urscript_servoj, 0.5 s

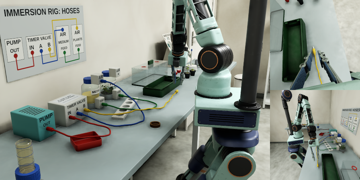R joints 29 23 -37 130 13 10 27, 197 -427 83, 0 -40 -92, -99 16 -7, 26. Torso joints 368. Base. Camera 111 1126 495, 20 -94 -29, -98 -21 -1
servoj([0.5121, 0.3976, -0.6403, 2.2749, 0.2185, 0.1818, 0.4647])
rq_move(206)
set_torso([0.368])
set_base([0.000, 0.000, 0.0000])

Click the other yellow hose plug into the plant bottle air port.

servoj([0.5735, 0.4612, -0.5734, 2.2490, 0.2555, 0.1433, 0.4634])
rq_move(207)
set_base([0.000, 0.000, 0.0001])
